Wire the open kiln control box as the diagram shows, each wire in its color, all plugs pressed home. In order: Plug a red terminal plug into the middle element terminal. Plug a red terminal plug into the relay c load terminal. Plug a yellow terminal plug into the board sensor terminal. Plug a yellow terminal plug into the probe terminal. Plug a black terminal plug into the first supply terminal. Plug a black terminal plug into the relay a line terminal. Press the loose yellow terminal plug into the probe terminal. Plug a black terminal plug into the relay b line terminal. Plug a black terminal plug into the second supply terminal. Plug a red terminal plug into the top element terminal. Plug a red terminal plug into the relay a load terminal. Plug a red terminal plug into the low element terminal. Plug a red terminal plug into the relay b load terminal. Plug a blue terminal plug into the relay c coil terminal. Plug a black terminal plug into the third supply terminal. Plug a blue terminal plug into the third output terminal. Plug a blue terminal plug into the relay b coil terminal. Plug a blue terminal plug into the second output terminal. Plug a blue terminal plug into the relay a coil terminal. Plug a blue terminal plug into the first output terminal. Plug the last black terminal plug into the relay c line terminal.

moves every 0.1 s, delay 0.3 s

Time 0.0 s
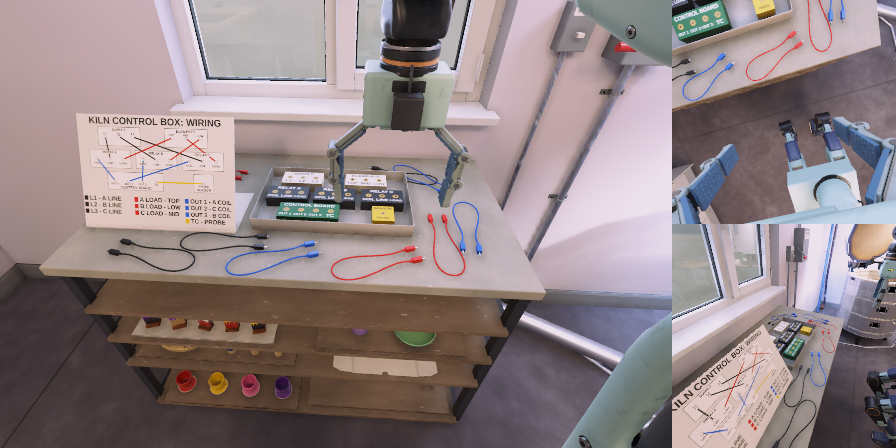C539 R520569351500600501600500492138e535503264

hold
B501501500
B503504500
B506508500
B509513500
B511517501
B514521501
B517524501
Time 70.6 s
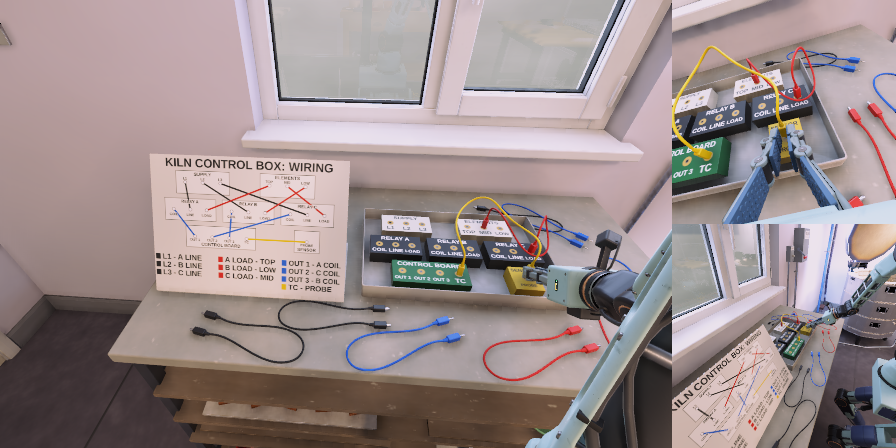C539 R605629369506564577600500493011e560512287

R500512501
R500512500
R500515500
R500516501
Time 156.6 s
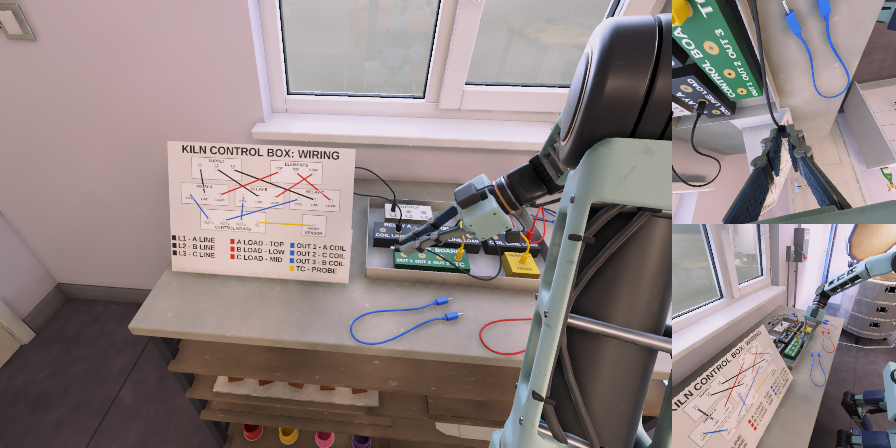C539 R539608378429568518496521402011e550515299

R508478528529492491500
R507482528528492489500
R507486528527492487500
R507491528526492484500
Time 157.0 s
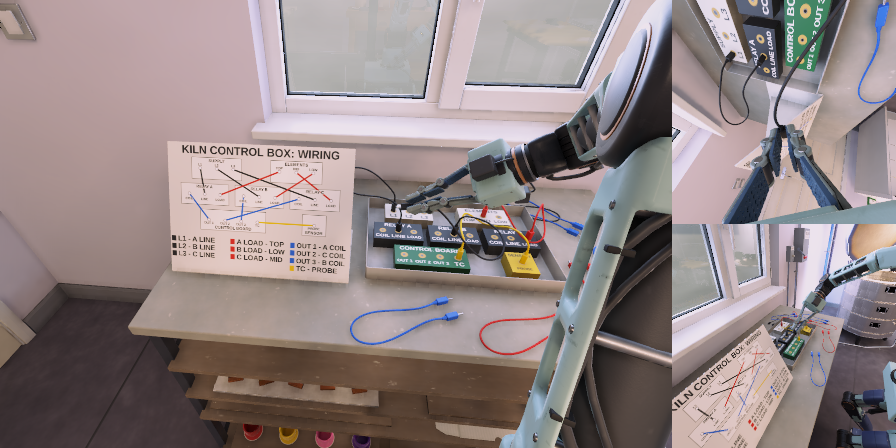C539 R542593389429561537511560421011e551513295

R506494527524493482500
R506498527523492479500
R506502527521492477500
R505505527519493476500
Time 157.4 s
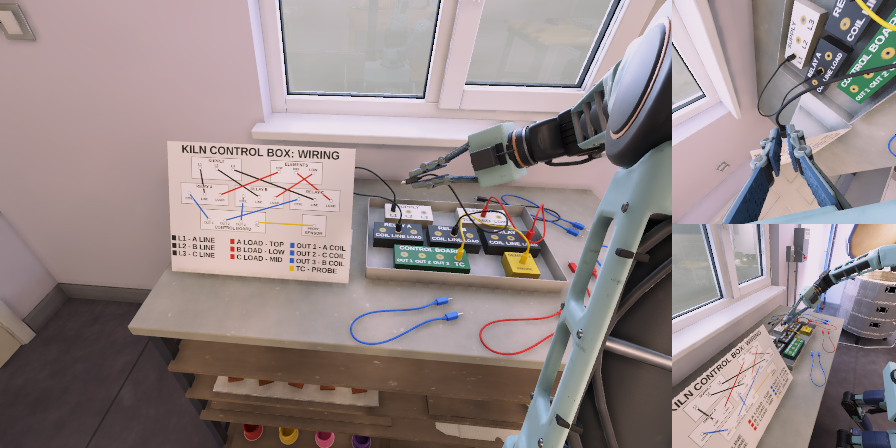C539 R545588401436558551535581453011e551513294

R505509525516493474500
R504514524514493473500
R504518523512493472500
R503524522510493471500e488504510
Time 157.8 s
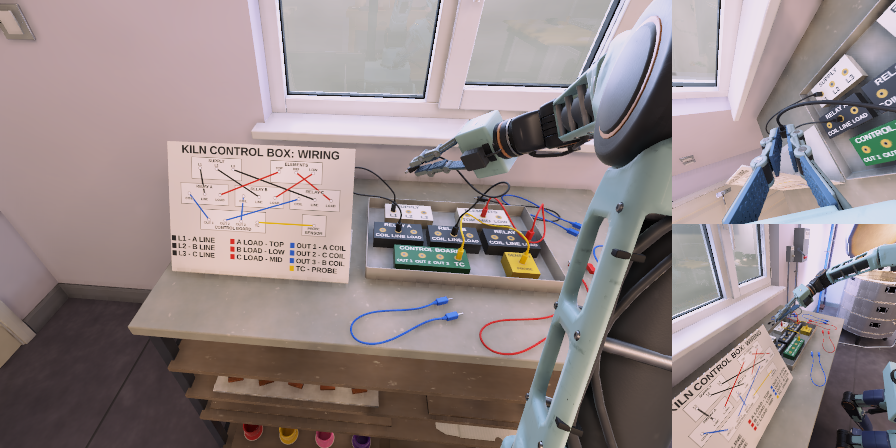C539 R547589413450560562566573483011e549513295

R503530521508493470500
R502540519506493469500
R502547516504494471500
R500548511502496478500
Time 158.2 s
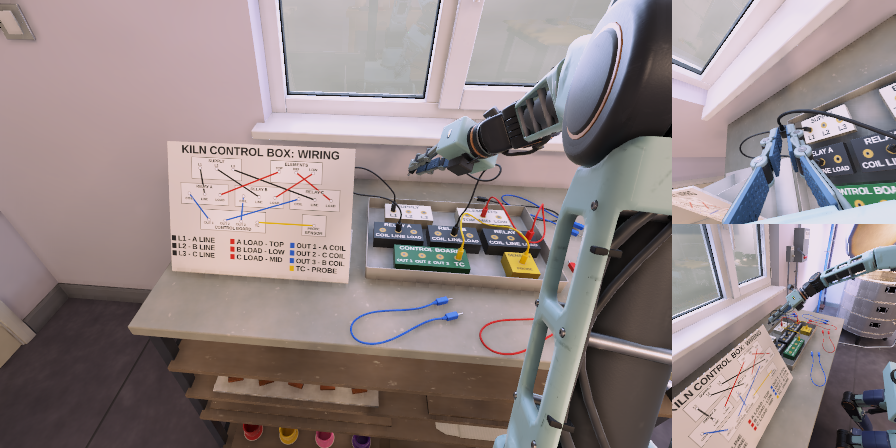C539 R549597423469566568591541502011e545515300

R500544507501497485500
R500534502
R501523500500500498500
R500512499
